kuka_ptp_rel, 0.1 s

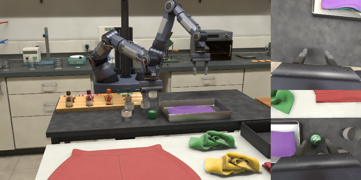R joints -23 71 7 46 -33 63 34, 653 59 75, 23 2 -97, 8 -100 0, 64. L joints -22 3 -55 111 -12 49 -29, 356 422 156, 17 0 -99, -1 -100 0, 59. Torso joints 535. Base. Camera 2005 -222 550, -95 14 -28, 15 99 -1

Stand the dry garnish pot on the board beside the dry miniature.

R: PTP_REL {A1 0.20, A2 1.09, A3 -0.17, A4 -0.53, A5 -0.04, A6 -0.66, A7 -0.03}
